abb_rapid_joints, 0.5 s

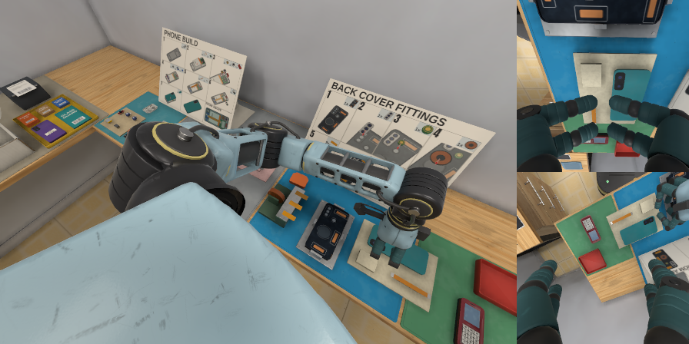R joints 106 31 -91 75 -79 101 135, 545 -165 331, 0 0 -100, 0 100 0, 112, tips 19 -66 131, 19 66 131, -19 66 131, -19 -66 131. L joints 49 26 -65 104 -125 89 91, 436 20 95, 9 -20 -98, 91 42 -1, 11, tips 19 14 109, 19 -13 109, -19 -13 109, -19 13 109. Torso joints 737. Base. Head 58 55. Camera 93 61 624, 30 49 -82, 85 -53 0
T_ROB_R: MoveAbsJ [106.0,31.1,-90.7,74.7,-78.8,100.8,134.5], vmax, fine, tool0;
T_ROB_R: g_MoveTo 111.7;
T_ROB_R: Set_thumb [18.6,-65.9,131.2];
T_ROB_R: Set_index [18.6,65.7,131.2];
T_ROB_R: Set_middle [-18.6,65.7,131.2];
T_ROB_R: Set_ring [-18.6,-65.7,131.2];
T_ROB_L: MoveAbsJ [49.4,25.6,-65.2,104.3,-124.5,89.3,91.5], vmax, fine, tool0;
T_ROB_L: g_MoveTo 11.1;
T_ROB_L: Set_thumb [18.5,13.9,109.3];
T_ROB_L: Set_index [18.6,-13.5,109.1];
T_ROB_L: Set_middle [-18.6,-12.8,108.7];
T_ROB_L: Set_ring [-18.6,12.9,108.8];
Set_torso [736.7];
Set_base [0.0,0.0,0.0];
Set_head [58.0,55.1];

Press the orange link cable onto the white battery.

T_ROB_R: MoveAbsJ [106.0,31.1,-90.7,74.7,-78.8,100.8,134.6], vmax, fine, tool0;
T_ROB_L: MoveAbsJ [53.1,0.7,-71.4,73.8,-130.4,80.9,89.7], vmax, fine, tool0;
T_ROB_L: g_MoveTo 11.6;
T_ROB_L: Set_thumb [18.5,14.5,109.7];
T_ROB_L: Set_index [18.6,-12.7,109.3];
T_ROB_L: Set_middle [-18.6,-12.9,108.6];
T_ROB_L: Set_ring [-18.6,13.0,108.7];
Set_base [-0.1,0.0,0.0];
